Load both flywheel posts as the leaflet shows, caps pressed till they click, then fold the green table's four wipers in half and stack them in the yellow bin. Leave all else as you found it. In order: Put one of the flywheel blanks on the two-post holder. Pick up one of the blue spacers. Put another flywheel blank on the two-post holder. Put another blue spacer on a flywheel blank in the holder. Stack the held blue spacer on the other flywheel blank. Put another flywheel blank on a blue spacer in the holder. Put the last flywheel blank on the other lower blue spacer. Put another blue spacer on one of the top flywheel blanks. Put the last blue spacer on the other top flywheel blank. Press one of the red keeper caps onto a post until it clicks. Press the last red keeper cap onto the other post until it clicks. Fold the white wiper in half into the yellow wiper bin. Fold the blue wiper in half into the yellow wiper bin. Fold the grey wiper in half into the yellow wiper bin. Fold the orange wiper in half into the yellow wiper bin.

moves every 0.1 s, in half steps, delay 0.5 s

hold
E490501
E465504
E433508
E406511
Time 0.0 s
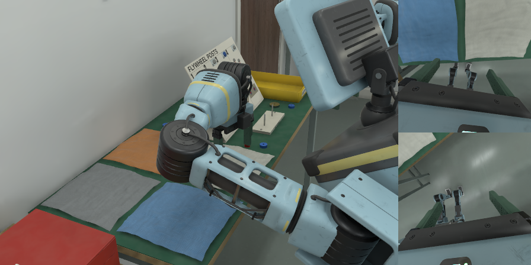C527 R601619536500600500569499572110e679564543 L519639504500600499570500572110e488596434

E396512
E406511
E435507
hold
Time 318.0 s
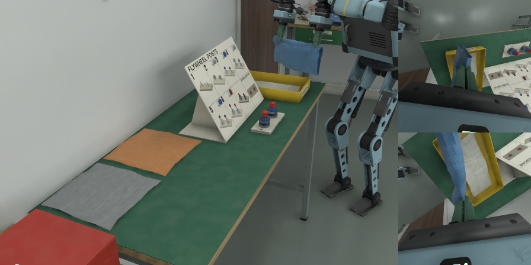C527 R585624726483597483431476431002e583577810 L618624693483597482431475431002e678581643

R455510500499486502500 L469510520500486500500
R466516501499488502500 L475516514500488500500
R473520500500492500500 L479520510499492502500
R480518499500496500500 L485518508501496503500
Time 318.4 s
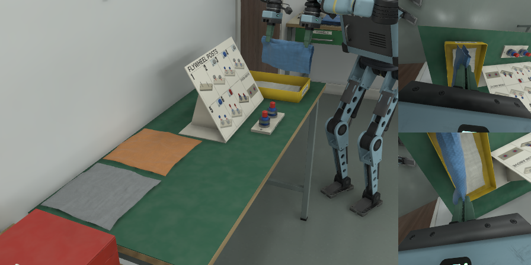C527 R572625726486597480442476422002e583577812 L610624698485597480442475422002e670577650

R487514498500496500500 L490512506502496501500
L495506502
hold
R500500500
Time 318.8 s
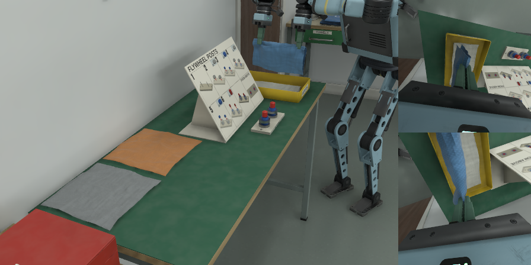C527 R563627726487597478450475417002e583579813 L604627702488597478450475417002e665578658

hold
hold
hold
L500500500
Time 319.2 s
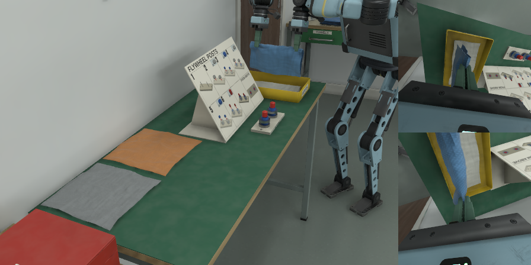C527 R561630726488597478452475416002e583580812 L602630703488597479452475416002e663580660

hold
hold
hold
hold
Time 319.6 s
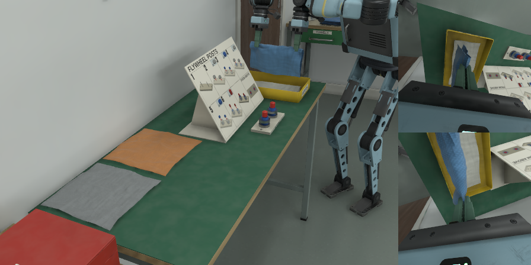C527 R561630726488597478452475416002e583580812 L602630703487597479452475416002e663580660

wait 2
R500504500 L500506500
R499510502 L500512500
R499518502 L500520500
R501524503 L499522502
R503524504e500504504 L501524503
R503522504 L502522505
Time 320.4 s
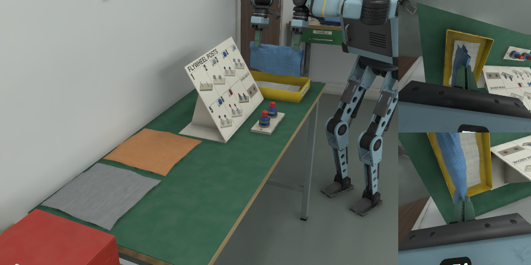C527 R561630726488597478452475416002e583580812 L602630703487597479452475416002e663580660

R504518506 L504518506
R504518506 L504516506
R501516503 L503518504
R497516496 L499516497
